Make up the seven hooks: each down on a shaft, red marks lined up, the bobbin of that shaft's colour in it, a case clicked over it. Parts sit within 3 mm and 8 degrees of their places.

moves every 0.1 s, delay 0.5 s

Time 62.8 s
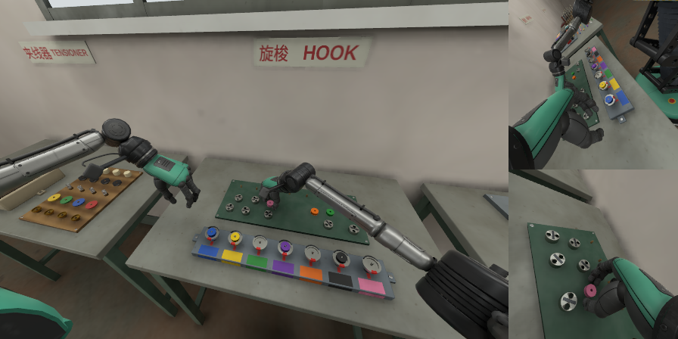C539 R512623356500600500448500586033t515522624i524570625m506570625r490540566l479539560e578575270 L447592329500600500401500512033t515477624i524429626m506430626r490460566l478461559e381545264

Rt500505498i499500499m500499498r500500499l500500499
R500498500t501510496i499499498m500497497r500500497l500500497
R500487500t501512496i499497498m500495497
R501475499500499500500r500500497l501500497 L503500500
R507477493500496500500i499495499m499493498r500500497l501501497 L514502501
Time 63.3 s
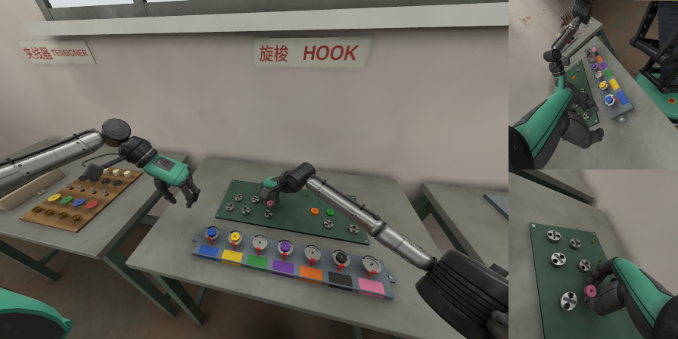C539 R511623356500600500447500585021t515528625i524564625m506564626r490540566l479539560e578575270 L447592329500600500401500512033t515477624i524429626m506430626r490460566l478461559e381545264

R515486485500493500500r500500497 L529505503500499500500
R524493477500489500500r500500497l500500498 L546508506500497500500
R530495472500485501500i500496499r500500497l500500498e536497480 L558510507500496500500e525526529
R533495469499484501500 L563512507500497500500e531525532
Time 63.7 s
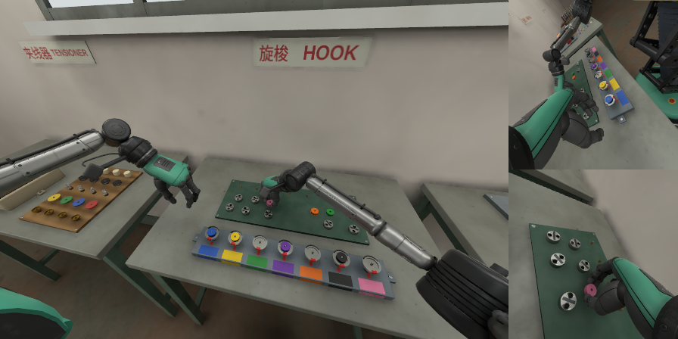C539 R512621356500600500447500585019t515531624i523563624m507565625r490540564l479539557e578575270 L447592329500600500401500512033t515477624i524429626m506430626r490460566l478461559e381545264

R533494468499484500500 L563512508500497500500
R532494468499484500500t500510497r499501498l500501498 L562512508501496500500
R532495469500484500500 L562511508501496499500
R533495469500484500500 L563511507501496499500
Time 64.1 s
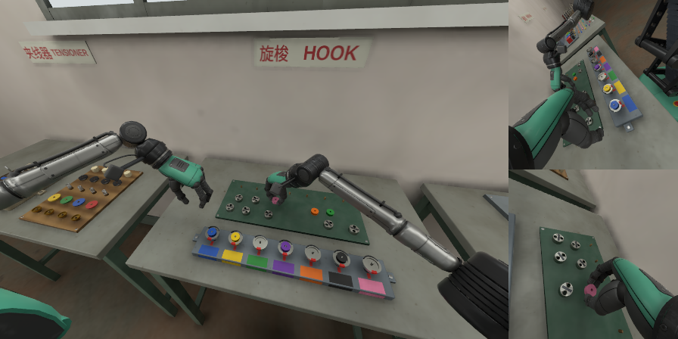C539 R517614350501600501439500579018t515530624i523563625m506564625r490540560l479540554e587573267 L459594330500600500400500510033t515477624i524429626m506430626r490460566l478461559e386552270

R533495468499483500500r500502499l500501499 L563512507501496500500
R533495468499483500500 L563512508501496500500
R532495468499484501500 L562512508500497499500
R532497469499484501500 L562513508500497499500
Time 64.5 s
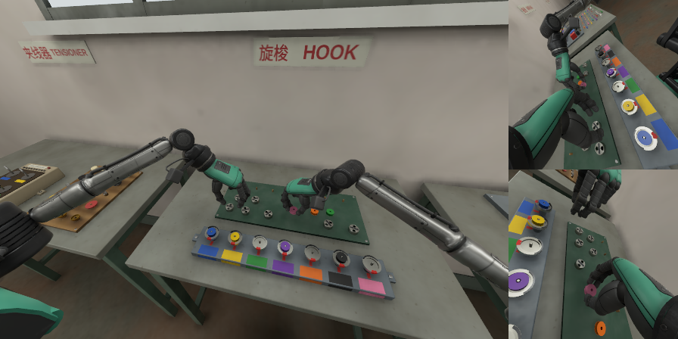C539 R531611337500600500422500563018t515530624i524563625m506564625r490540558l479540552e601571257 L485599334500600499400500505033t515477624i524429626m506430626r490460566l478461559e400562283

R532498469499484500500 L563513508501496500500e553500512
R533499469499484500500t499510497r500501499 L563513508501496500500e555496509
R533500468499484500500 L562512508501496499500
R532500470499484500500 L560512507501496499500
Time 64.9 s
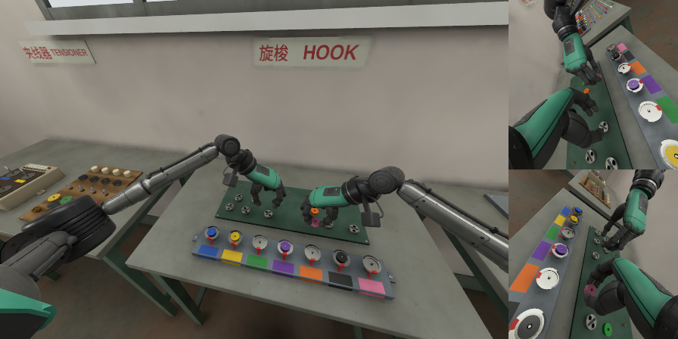C539 R545609325500600501410500543018t515530624i524563625m506564625r490542556l478542551e612568246 L511604337500600500400500500033t515477624i524429626m506430626r490460566l478461559e419568293

R529499472500486500500 L555511507501497500500
R522499478500489500500 L543509505501498500500
R515500485499492500500 L529506504501498499500e531488496
R508500492 L514503504
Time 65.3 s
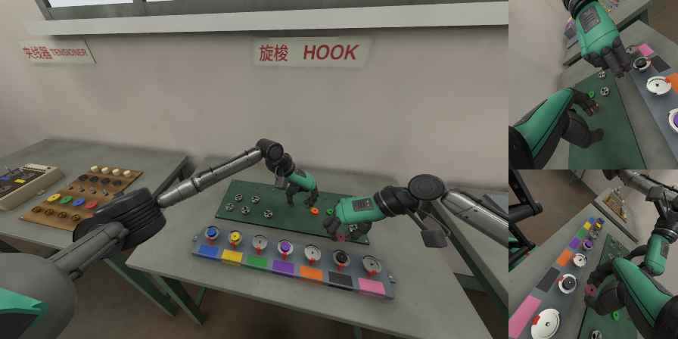C539 R559608312500600501402500522018t515530624i524563625m506564625r490542556l478542551e619563234 L537609341500600499400500495033t515477624i524429626m506430626r490460566l478461559e443569299

L504501503
hold
hold
hold
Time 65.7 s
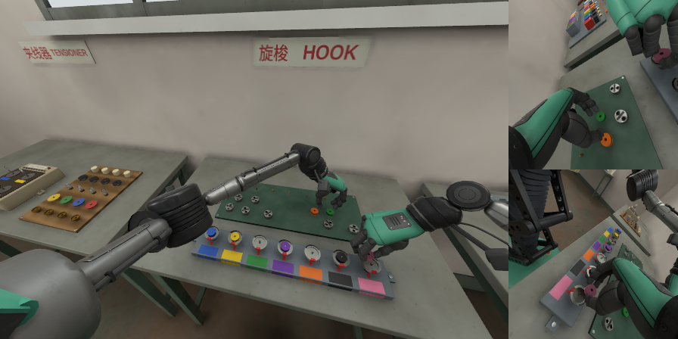C539 R570608301500600501400500502018t514530624i524563625m506564625r490543556l478542550e624558225 L560614344499600499400499491033t515477624i524429626m506430626r490460566l478461559e466565298

hold
hold
hold
hold
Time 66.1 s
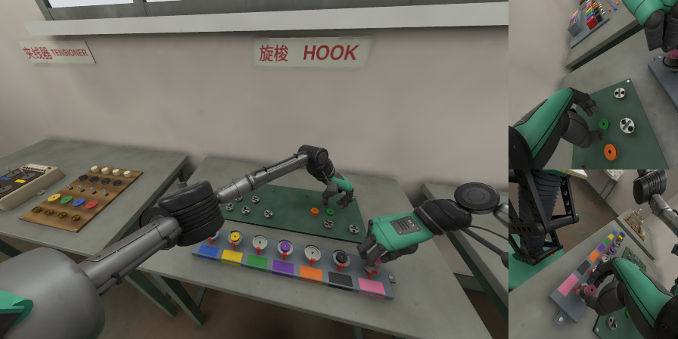C539 R573609298500600500400500498018t514530624i524563625m506564625r490543556l478542550e625557224 L564614345500600500401500490033t515477624i524429626m506430626r490460566l478461559e471563298

L499500500
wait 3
R500503499 L499516500e500501499
R500506499 L498530499e502502498
R500507499t500509498m500493497 L498524499e502502498
R499506500 L500508500e501501499
R499504500
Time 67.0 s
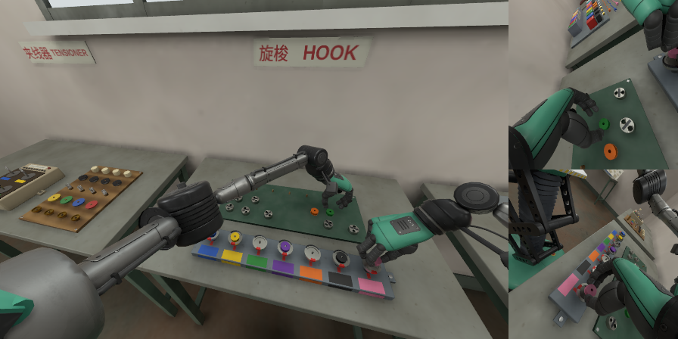C539 R573609299500600500400500498018t514530624i524563625m506564625r490543556l478542550e624557224 L564615345500600500401500490033t515477624i524429626m506430626r490460566l478461559e470563298

Rt501511497m500493497
R500500500
hold
Rt500508498m500494498 Lt500497500i500504500m500503500
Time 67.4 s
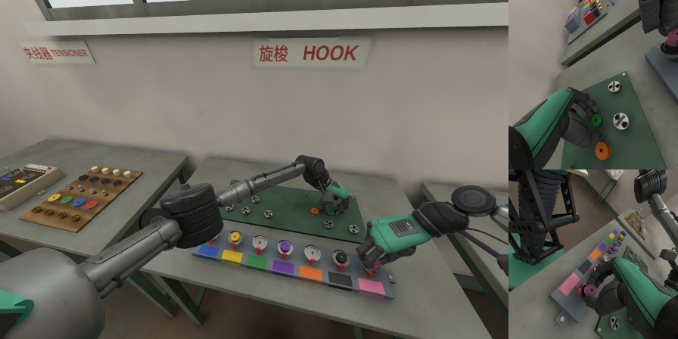C539 R573611298500600500400500498018t514530624i524563625m506564625r490543556l478542550e624558224 L563623345500600500401500490033t515477624i524429626m506430626r490460566l478461559e471564297

R500501500t500503500i500499500m500498500 L499500500500501500500t500492500i500510500m500509500
R500502500t500499500i500501500m500501500 L500500500500502500500t500488500i500513500m500512500
Rt500499500i500502500m500501500 Lt500490500i500507500m500506500
Rt500498500i500502500m500502500 Lt500499499i499502499m500501499
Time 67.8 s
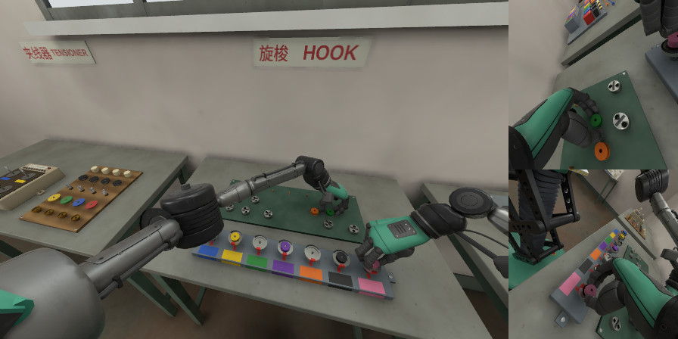C539 R573612298500600500400500498018t514530624i524562624m506563625r490543556l478542550e624558224 L563623345500600500401500490033t515477624i524429626m506430626r490460566l478461559e471564297

Rt500498500i500503500m500502500 L499500500t501494497i499503498m500502497r500500499
R500499500t500496500i500504500m500505500r500499501l500499501 L499498500t501489496i498506498m500506497r500500497l501499497e498496503
R500495500i500505500m500505500r500499502l501497503 L500486500t502486496i499507498e495491506
R500491500t501497500i500504501r500499505l500499504 L498475499r500500497e491491507
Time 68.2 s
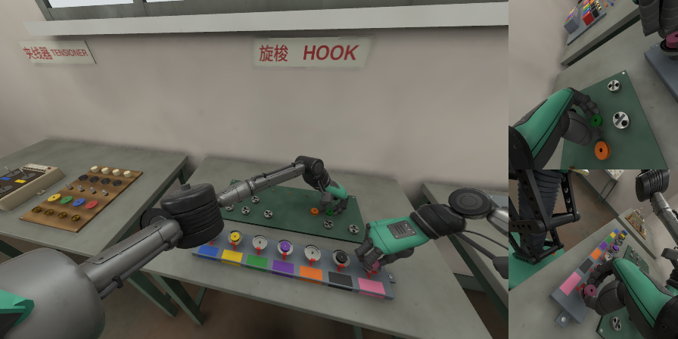C539 R573612298500600500400500498020t514529624i524563625m506564625r490543556l478542550e624558224 L563623345501600500400501491019t515471625i524437626m506437626r490460566l478461559e472564297

R500491499r500499504l500499503 L488477493500503500500r500500497l501500498e479497509
R500493499r500499506l500500506 L476486488500506500500t501488497m500506498l500500498
R499496500r500499505 L463492482500508500500r500500497l500500498
R499497500r500499505 L454491477500510500500
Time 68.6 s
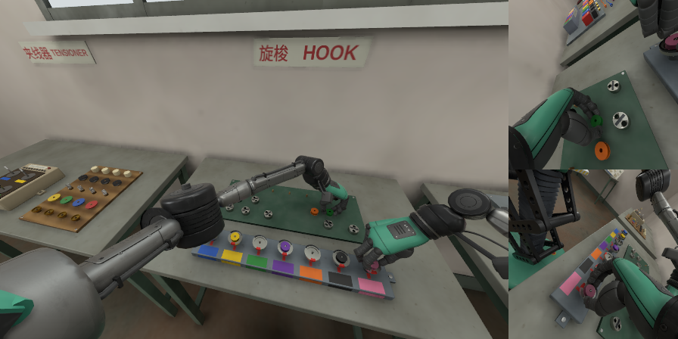C539 R573612298500600500400500498026t514526624i524566625m506567625r490543556l478542551e624559224 L563623345500600500400500491018t515471624i524438626m506438625r490460565l479461559e471563298

R500497500r500500502 L450491474499512501500r500499497l500499498
Rr500500501 L449491473499512501500
R501498500 L450491473499512500500
L449493473499512500500r500499498l500499498
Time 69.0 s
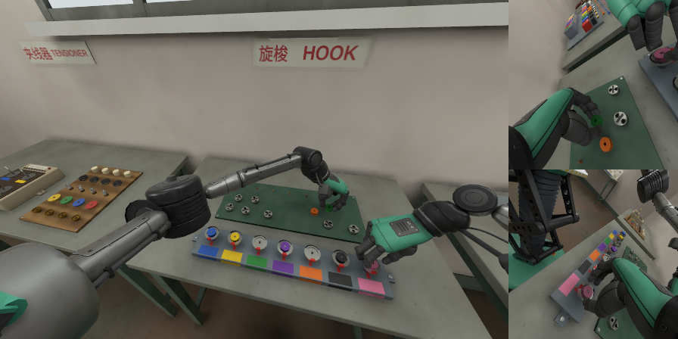C539 R573609298500600500400500498032t515523624i524570626m506571625r490541561l478539556e624558224 L559615343500600500400500496017t515470624i524438626m506438625r490460561l479460555e462562301

L449495474499512501500e453496489
L449498474499512501500
L451499475499512501500r499498499
L455499477499511500500
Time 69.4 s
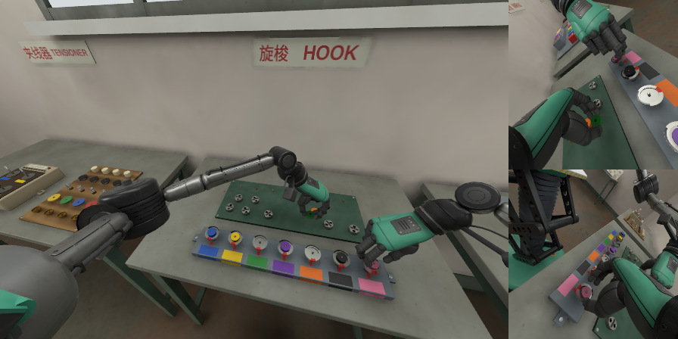C539 R573608298500600500400500498032t515523624i524570626m506571625r490540566l478540559e625557224 L539611332500600501401500511017t515471624i524438626m506438625r490459558l478459553e440564301

L465499482499509500500
L476500487499506501500
L488500493499503501500
L496500498
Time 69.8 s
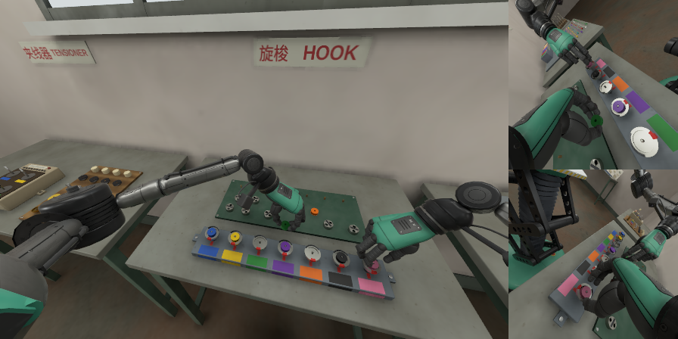C539 R573608298500600500400500498032t515523624i524570626m506571625r490540566l478540559e625557224 L518609321500600501404500527017t515471624i524438626m506438625r490458556l478458551e419564296

hold
hold
hold
hold
